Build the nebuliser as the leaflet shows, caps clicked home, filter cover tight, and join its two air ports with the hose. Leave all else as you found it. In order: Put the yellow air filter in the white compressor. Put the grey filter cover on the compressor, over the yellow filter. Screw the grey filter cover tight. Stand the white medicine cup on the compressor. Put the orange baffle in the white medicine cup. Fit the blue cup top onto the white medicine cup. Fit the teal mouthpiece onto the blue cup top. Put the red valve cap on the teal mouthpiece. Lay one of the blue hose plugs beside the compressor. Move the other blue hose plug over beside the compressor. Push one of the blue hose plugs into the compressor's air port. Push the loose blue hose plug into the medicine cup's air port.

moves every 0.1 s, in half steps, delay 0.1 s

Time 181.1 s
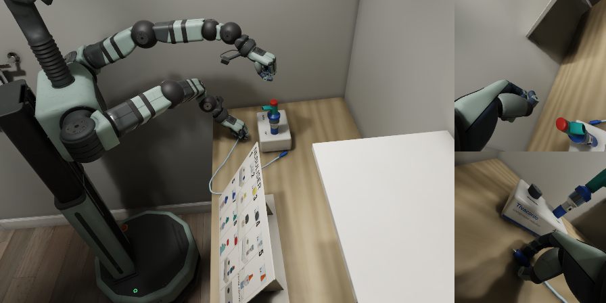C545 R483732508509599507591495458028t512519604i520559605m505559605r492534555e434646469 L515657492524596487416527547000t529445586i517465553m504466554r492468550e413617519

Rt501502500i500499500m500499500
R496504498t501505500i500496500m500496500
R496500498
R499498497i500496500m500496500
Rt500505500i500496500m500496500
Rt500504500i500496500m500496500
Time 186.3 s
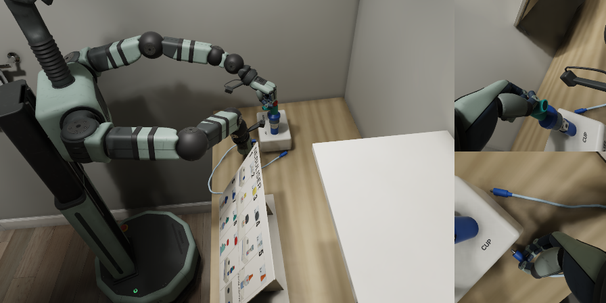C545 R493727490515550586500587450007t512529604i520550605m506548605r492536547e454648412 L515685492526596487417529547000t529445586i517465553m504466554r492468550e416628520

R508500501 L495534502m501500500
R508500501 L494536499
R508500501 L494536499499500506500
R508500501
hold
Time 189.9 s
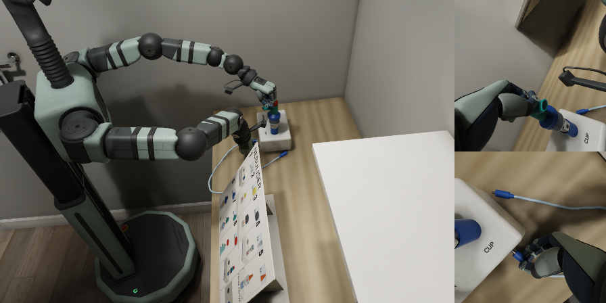C545 R494727490515550586500587450007t511529604i519549605m505548605r492536547e454649413 L516685492527595487417531547000t529445586i517465553m505467553r492468550e416629520

R504500502
R508502501
R508502501
R508500501
R510500502
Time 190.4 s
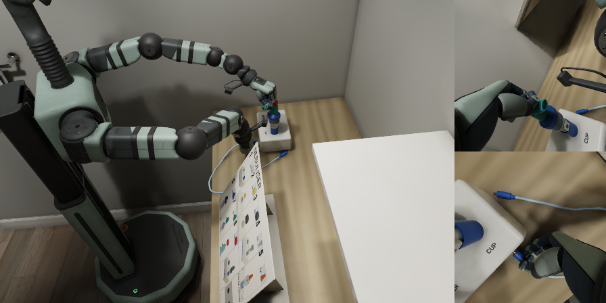C545 R495727490514550585500586450007t511529604i519550605m505547605r492536547e454649414 L516685492527595487417531547000t529445586i517465553m505466554r492468550e416629520

R512500503
R513500501
hold
Lm499501500
hold
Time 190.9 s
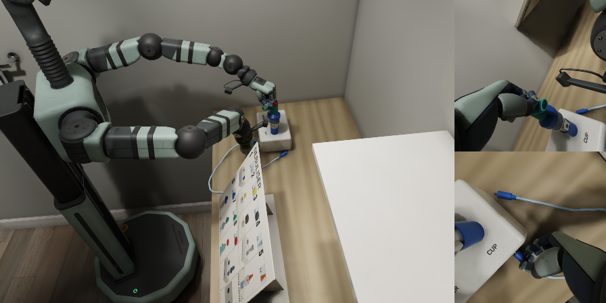C545 R495727490514550585500586450007t511529604i519549605m504548605r492536547e454649415 L515685492527595487417531547000t529445586i517465553m505466554r492468550e416629520

hold
R513496501
R514496502
R516494503
R517494501 Lm501500500
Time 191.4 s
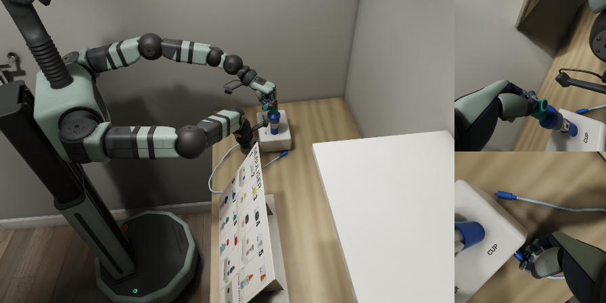C545 R495727490514550585499586449006t511529604i519549605m504548605r492536547e454649415 L515685492528595487417531547000t529445586i517465553m504466554r492468550e416629520

hold
R518498499
hold
R514498502
hold
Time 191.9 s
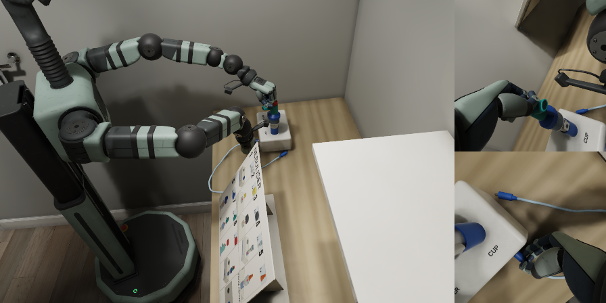C545 R496727490513550585499586449006t510529604i519549605m504548605r492536547e454649415 L515685492528595487417531547000t529445586i517465553m505466553r492468550e416630520

R514496502 Lm500501500
hold
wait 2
R515494500
R518494499
R520494500
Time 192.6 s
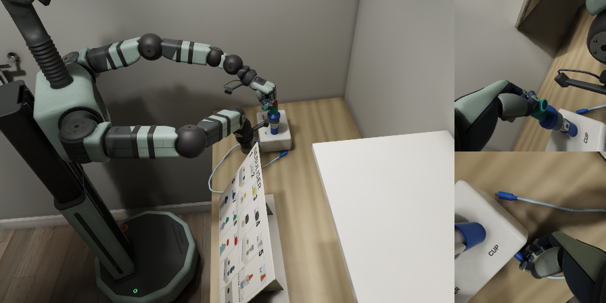C545 R496727490513550585499586449006t510529604i519549605m504548605r492536547e454649416 L515685492528595486417531547000t529445586i517465553m505466553r492468550e416630520

R522492501
R522494499502502496500
hold
hold
R521496502
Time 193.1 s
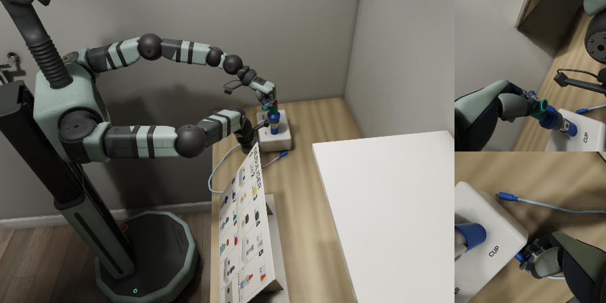C545 R496727490513550586500586449006t510530604i519550605m504548605r492536547e454649416 L515685492528595487417531547000t529445586i517465553m505466554r492468550e416630520

hold
hold
hold
hold
R519492502
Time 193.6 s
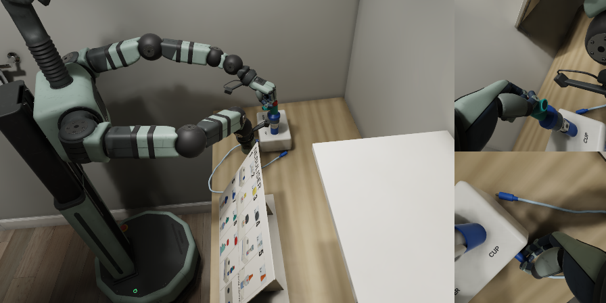C545 R496727490513550586500586449006t509530604i519549605m504548605r492536547e454649416 L515685492527595487417531547000t529445586i517465553m505466554r492468550e416630520

hold
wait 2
R519492502
R519490502 Lm499500500
R519488502
R520488500
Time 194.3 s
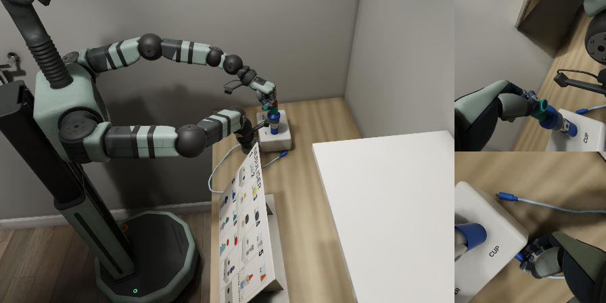C545 R496727490513550585500586449006t510530604i519550605m504548605r492536547e454649416 L515685492528595487417531547000t529445586i517465553m504466553r492468550e416630520

hold
Lm500501500
hold
Lm501501500
R521494502
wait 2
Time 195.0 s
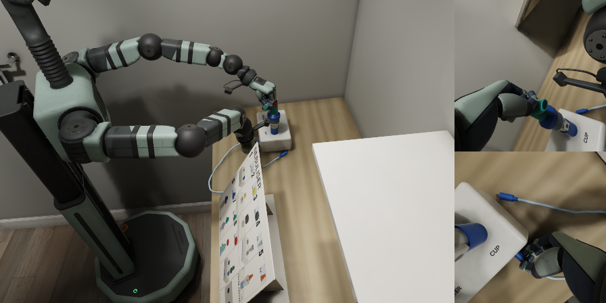C545 R496726490513550585499586449007t510530604i519550605m504548605r492536547e454649416 L515685492528595487417531547000t529445586i517465553m505466554r492468550e416630520

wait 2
R521490502
R520488504
hold
R521492502
R522496501
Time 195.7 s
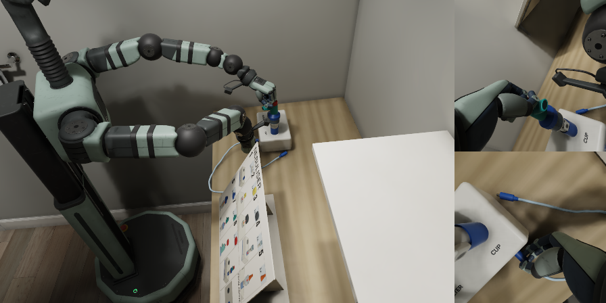C545 R496726490513550585499586449007t511530604i519551606m504548605r492536547e454649416 L515685492528595487417531547000t529445586i517465553m505466554r492468550e416630520

R520500498
R520500498
hold
R522492501
R521488502 Lm499500500
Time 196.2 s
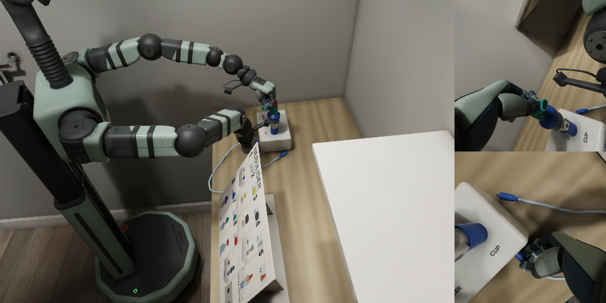C545 R496727490513550586500586450006t510530604i519550605m504548605r492536547e454649416 L515685492528595487417531547000t529445586i517465553m505466554r492468550e416630520

R520488504
hold
R521496502
R521498502
R522500500 Lm500501500
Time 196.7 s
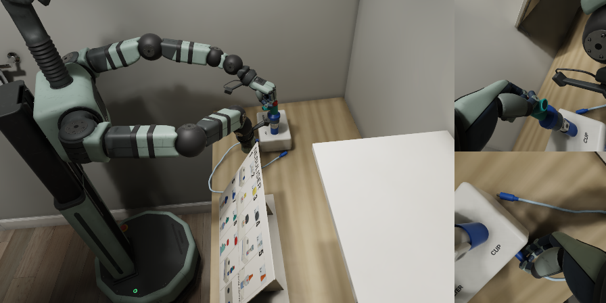C545 R496726490513550586499586450007t511530604i519551606m504548605r492536547e454649416 L515685492528595487417531547000t529445586i517465553m504466554r492468550e416630520

R520498498
R520494498 Lm501501500
R520492498
R520492500
hold
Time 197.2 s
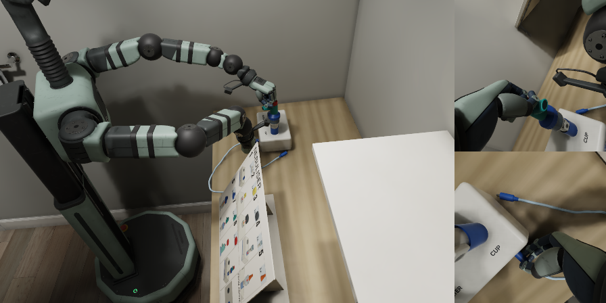C545 R496726490513550586500586449006t510530604i519551605m504548605r492536547e454649416 L515685492528595486417531547000t529445586i517465553m505466554r492468550e416630520

R521494502
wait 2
R522496501
R522498499
hold
R523498497
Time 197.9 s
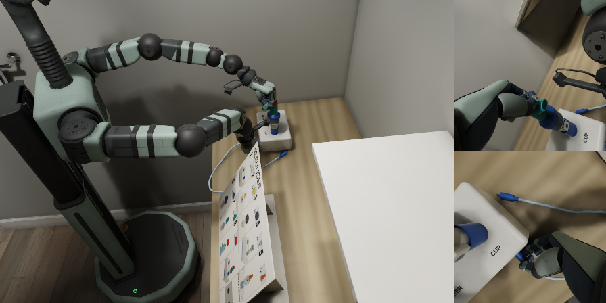C545 R496726490513550586500586450006t510530604i519550605m504548605r492536547e454649416 L515685492527595487417531547000t529445586i517465553m505466554r492468550e416630520

hold
R524496499
R518492503
R515488504 Lm499500500
R517488505
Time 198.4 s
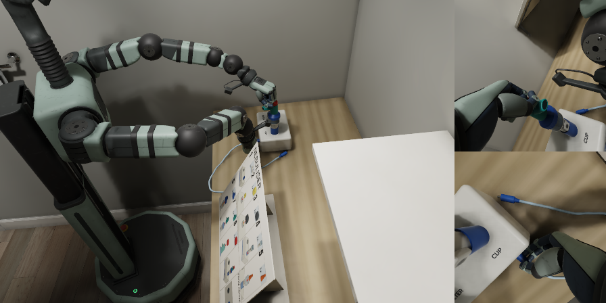C545 R497726490513550586500586449006t510530604i519550605m504548605r492536547e454649416 L515685492528595486417531547000t529445586i517465553m505466554r492468550e416630520

R517490505
R517494505
R517496505
R517498501 Lm500501500
R518498499
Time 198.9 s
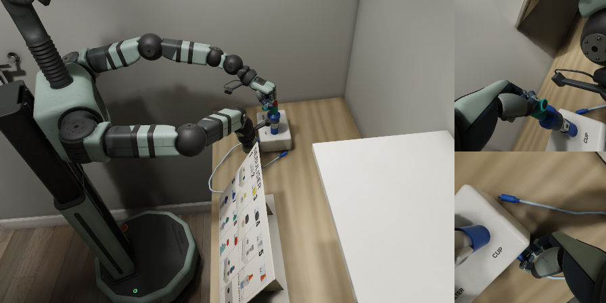C545 R497726490513550585499586449006t510530604i519551606m504549605r492536547e454649417 L515685492528595487417531547000t529445586i517465553m504466553r492468550e416629520

R518496499 Lm501501500
R518492499
R517492501
R516494503
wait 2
R517496501
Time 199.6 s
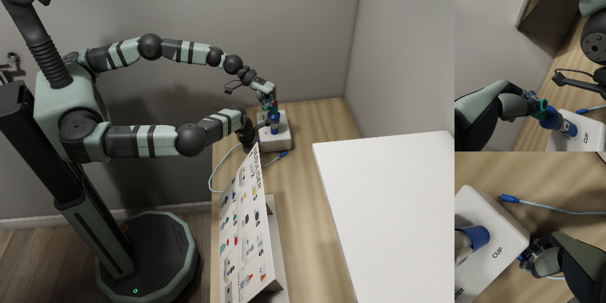C545 R497726490513550586499586449006t510530604i519551606m504549605r492536547e454649416 L515685492528595487417531547000t529445586i517465553m505466553r492468550e416630520

R519498502
R518496503 Lm500501500
hold
R518494503
R518492503
R518494503 Lm499500500
R516494503
R510496502
R504498502
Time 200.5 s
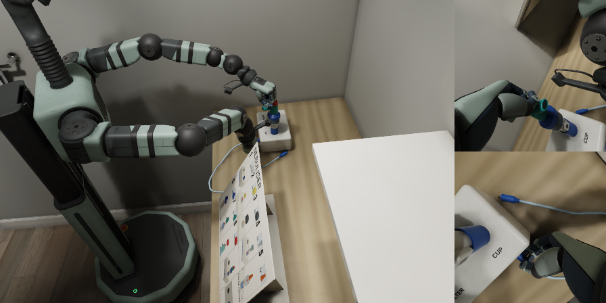C545 R497726490513550585499586449006t510530604i519551606m504549605r492536547e454649416 L515685492527595487417531547000t529445586i517465553m504466553r492468550e416630520

R497498501
R493500501
R493500501 Lm501501501
R491500501
hold
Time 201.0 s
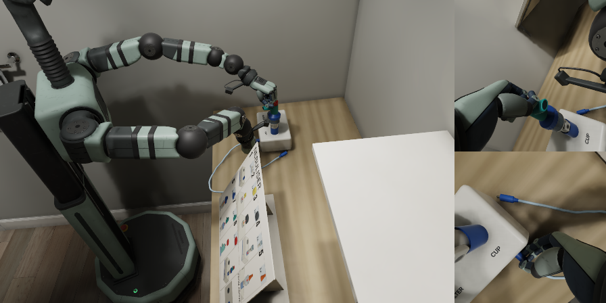C545 R497726490515549586500587450006t512530604i519551606m505548605r492536547e454649414 L516685492528595486417531547000t529445586i517465553m504466553r492468550e416629520

hold
hold
R536426498524482506500t502519492i499488496m500491495 L493490501m500500501
R570362493542468509500t501508496i500496498m500498497r500499503 L495444502
R571366496539476501500t499492501i500502499m501505499r500499504 L497396501
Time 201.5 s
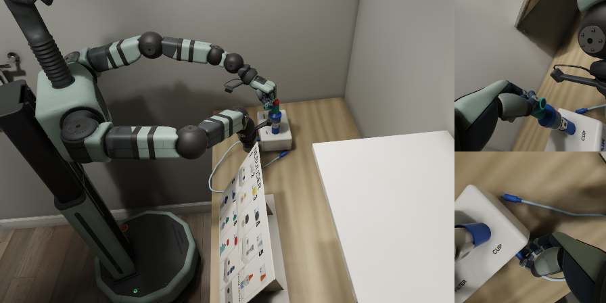C545 R503714489504537593501593463003t515536602i520554606m505548605r492536548e454644411 L516681492524596487416528547000t529445586i517465553m505467554r492468550e415626520

R523442501t497485502i499503499m501510501r500497506 L494372499
R495490502r500498506 L490388504
R490492498r500499504 L492420503
R474484480496496500500 L496460500
R452472469490490498500r500501501 L496488498
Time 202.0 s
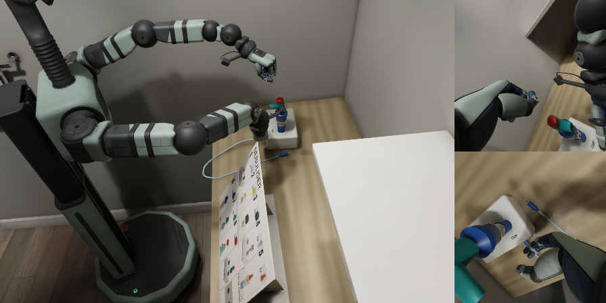C545 R505706489499531595503595469023t512521604i520557605m506558606r492533555e454642411 L516657492524596487416528547000t529445586i517465553m505467554r492468550e413617520

R422464499482482497500
R404464535475476493500e501462524
R419484533466468488500e504466547
R447508501460464483500
R480530465457464479500
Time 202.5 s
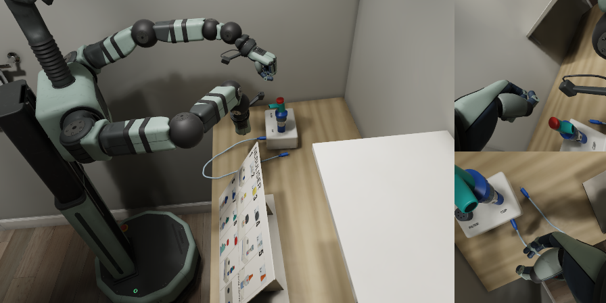C545 R486701489482555581521583449024t512521604i520557606m506558606r492534556e454631411 L516657492524596486416528547000t529445586i517465553m505467554r492468550e413617520

R498540443457464477500
R507546433460466476500
R507548433461466475500
R512548431459466474500
R517550429458468471500
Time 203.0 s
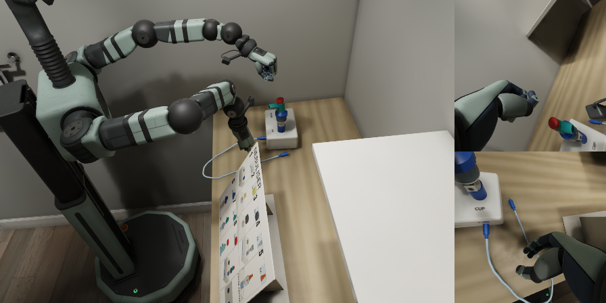C545 R487712474476582552552556435024t512521604i520557606m506558606r492534556e453627416 L516657492524596487416528547000t529445586i517465553m505467554r492468550e413617520

R520552428458470471500
R522548433461476470500
R533526458465496470500
R541506489473516471500
R537500511483522478500
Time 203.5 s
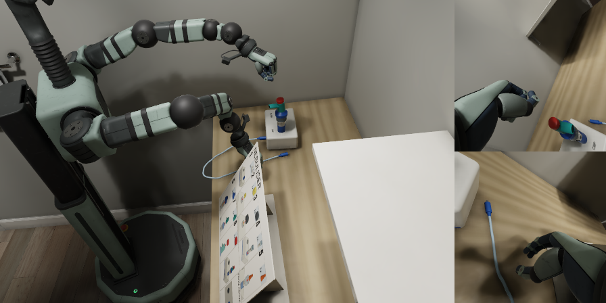C545 R496723457493598517572517432024t512521604i520557606m506558606r492534556e453629423 L516657492524596487416528547000t529445586i517465553m505467554r492468550e413617520

R522508516493518486500
R509508508
R500504500499504497500
hold
hold
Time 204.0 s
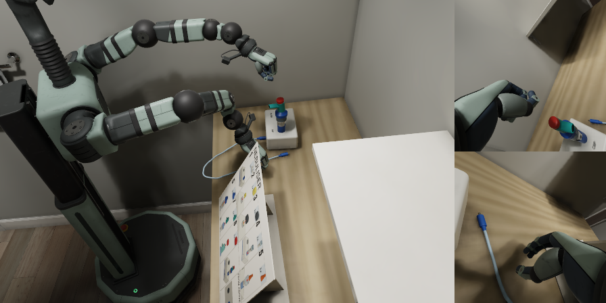C545 R500724459504599512565507424024t512521604i520557606m506558606r492534556e452633434 L516657492524596487416528547000t529445586i517465553m505467554r492468550e413617520

hold
hold
R497498503 L493500501
hold
R497498501
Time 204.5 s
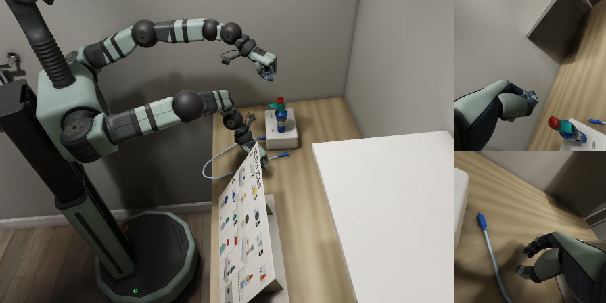C545 R500724460504599512565507424024t512521604i520557606m506558606r492534556e452633434 L516657492524596487416528547000t529445586i517465553m505467554r492468550e413616520

hold
hold
R503502523496504500500
R507506544492508499500
R507506551488510497500
R506506542490510498500e464540589
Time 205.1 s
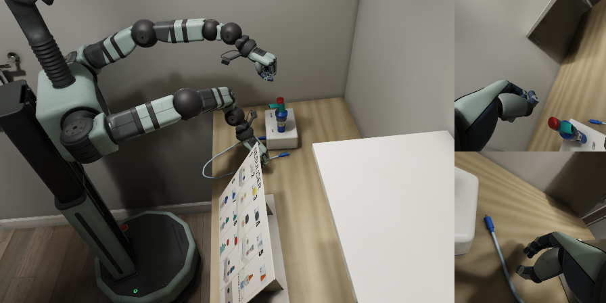C545 R502726466505600507562503421024t512521604i520557606m506558606r492534556e449638446 L516657492524596487416528547000t529445586i517465553m505467554r492468550e413617520

R503514528494506498500e469536567
R502524516e478540541
R498528504e488538523
R500524500
R499516497
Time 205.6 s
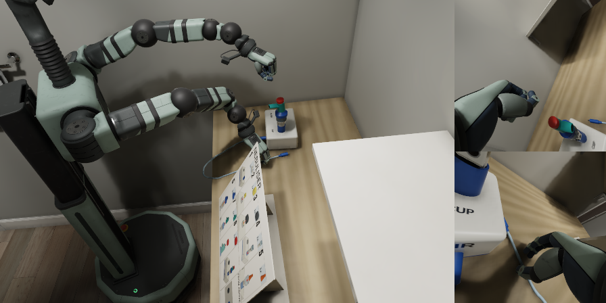C545 R503731470506600504560500420024t512521604i520557606m506558606r492534556e444646456 L516657492524596487416528547000t529445586i517465553m505467554r492468550e413616520

R496510498
R496506498
hold
hold
Rm499501500
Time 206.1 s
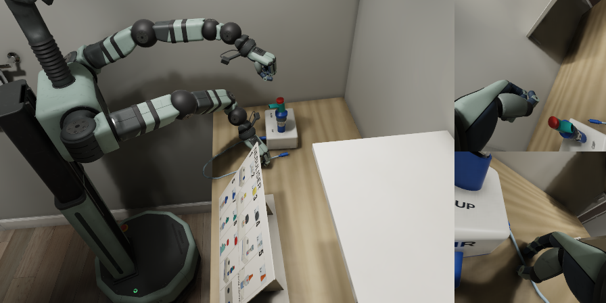C545 R504732470506600504560500420024t512521604i520557606m505557605r492534556e444648456 L516657492524596487416528547000t529445586i517465553m505467554r492468550e413617520

Rt500502500i500498500m500499500
R494502499t500505500i500494500m500496501
R494500499
Rt500505500i500494500
Rt500504500i500494500m500495500
Rt500504500i500494500m500495500
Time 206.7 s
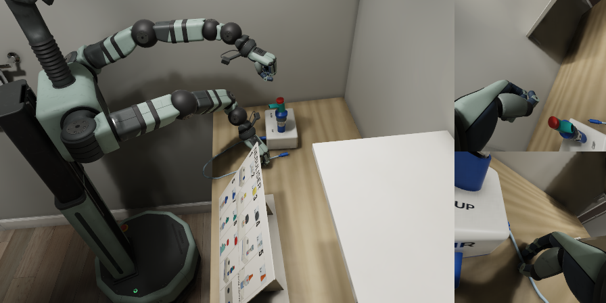C545 R504732470506600504560500420013t512526604i520551606m505554605r492534556e444647456 L516657492524596487416528547000t529445586i517465553m505467554r492468550e413617520

Rt500504500i500494500m500495500
Rt500504500i500493499m500495500
Rt500505500i500493499m500495500
Rt500505500i500493498m500495500
Rt500506499m500495500
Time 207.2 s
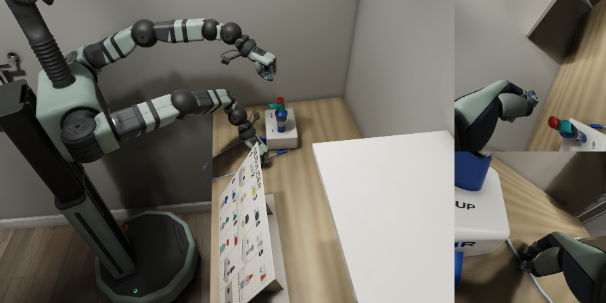C545 R504732470506600504560500420002t512530605i521544606m506546605r492534556e444647456 L516657492524596487416528547000t529445586i517465553m505467554r492468550e413617520

Rt500503499i499498499m500495500
Rt500502499m500494500
R494502498t500504499i498497499m500499499
R490502493t501510497i498494498m499498498r500500499
R483500484500498500500t501515495i497492497m499496497r500500497
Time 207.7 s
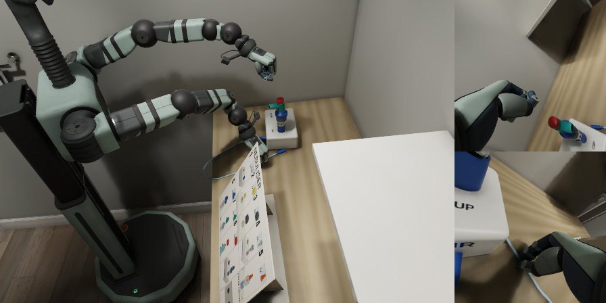C545 R503732470506600504560500420000t512530605i521543606m506543605r492534556e444646455 L516657492524596487416528547000t529445586i517465553m505467554r492468550e413617520

R475500467t502516495i497491497m499494497
R467500455500496500500
R461500449500496500500r500500498
R459500448500494500500t502516494m499493496r500500498
R462500451r500500498
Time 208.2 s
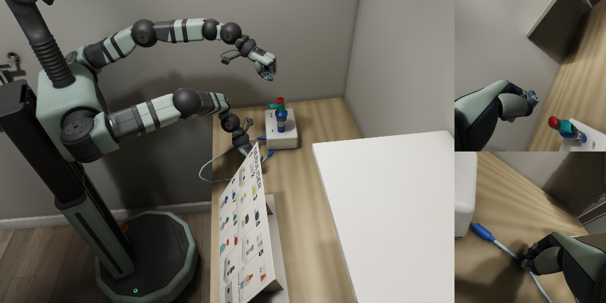C545 R496732460506600504562500422000t512531605i520541605m505543606r492534552e450638443 L516657492524596487416528547000t529445586i517465553m505467554r492468550e413617520

R467500460499496502500i498493497r500500498
R475500472r500500498
R484500482r500500498
Rr500501498
R497500497
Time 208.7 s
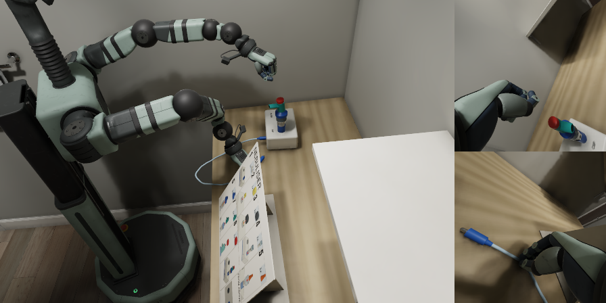C545 R491732453505600504564500423000t512532605i520540605m505543605r492534549e452634437 L516657492524596487416528547000t529445586i517465553m505467554r492468550e413617520

Rr500501499
Rr500501499
hold
Rt502509497i499500500m500499498r500500501
Rt501497499i501511501m500509500r500499504
Rt501488500i500517502m500515500r500500506
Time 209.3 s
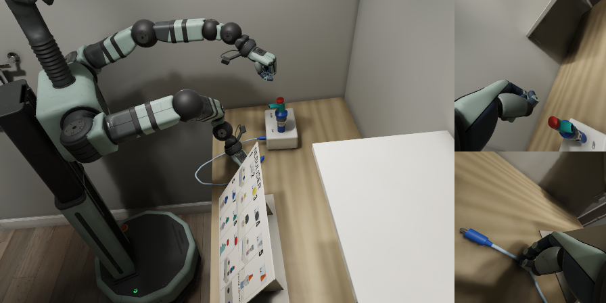C545 R491732453505600504564500423000t512532605i520541605m505544605r492535548e452634437 L516657492524596487416528547000t529445586i517465553m505467554r492468550e413617520

Rt501486500i501519500m500515500r500500505
Ri499513499r500499504
Rt500496500i499508499m500506500
Ri499502500m500504501r500499502
Ri500499500
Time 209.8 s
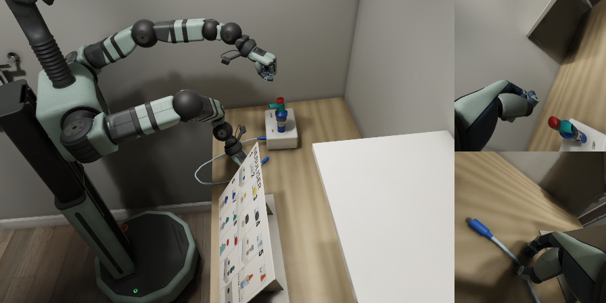C545 R491732453505600504564500423029t513519605i520561605m505560605r492534555e452635437 L516657492524596487416528547000t529445586i517465553m505467554r492468550e413617520

hold
R499494502
R504474515501494498500
R513454531500488496500m500499500
R525454554499480493500
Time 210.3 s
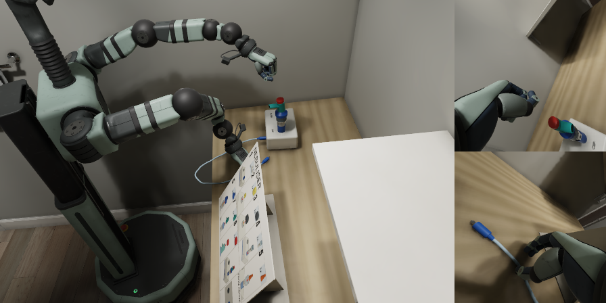C545 R492729455506600505566500425029t513519605i520560605m505562606r492534556e452633437 L516657492524596487416528547000t529445586i517465553m505467554r492468550e413617520

R530470567499476493500m500498500
R528484562499476493500
R522490546501482494500
R511494524500490496500
hold
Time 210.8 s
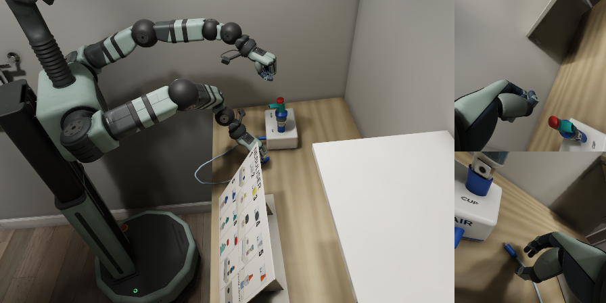C545 R499723469510599505578495438028t513519605i520560605m505560606r492534556e449630444 L516657492524596487416528547000t529445586i517465553m505467554r492468550e413617520

R498498499500500500500
R496498498
hold
R500500500500502500500
R513506499500512500500
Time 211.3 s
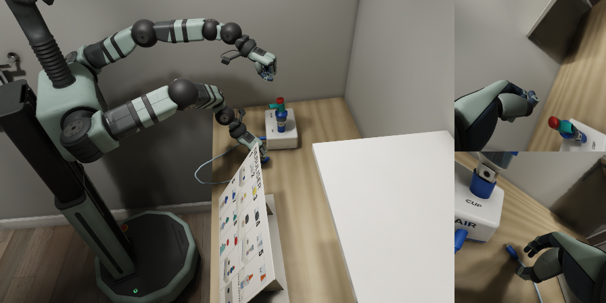C545 R500723469510599505578495438028t513519605i520560605m505560606r492534556e449631445 L516657492524596487416528547000t529445586i517465553m505467554r492468550e413617520

R524514499500522500500
R522518501500520500500
R513520501500512500500
R504520500
R501520498
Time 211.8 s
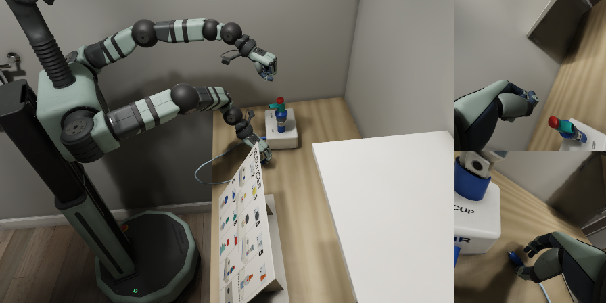C545 R504728469511599504569495428028t513519605i520560605m505560606r492534556e447639450 L516657492524596487416528547000t529445586i517465553m505467554r492468550e413617520

R500518500
R500518500
R498514499
R498510499
hold
